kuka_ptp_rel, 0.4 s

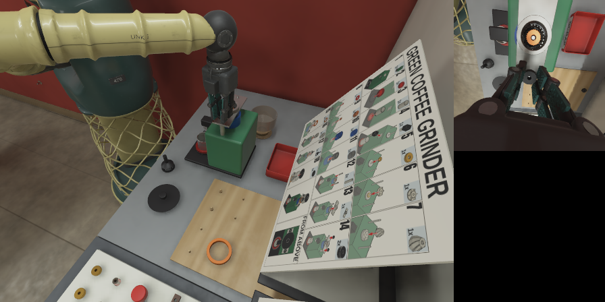R joints 116 9 78 94 -65 -81 -33, 652 198 1040, 0 0 -100, 92 40 0, 22. Torso joints 561. Camera 1130 -86 1491, -56 35 -75, 55 84 -2

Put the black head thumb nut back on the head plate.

PTP_REL {A1 -0.43, A2 0.08, A3 -0.31, A4 0.28, A5 -0.47, A6 0.43, A7 0.12}
GRIP(11.1)
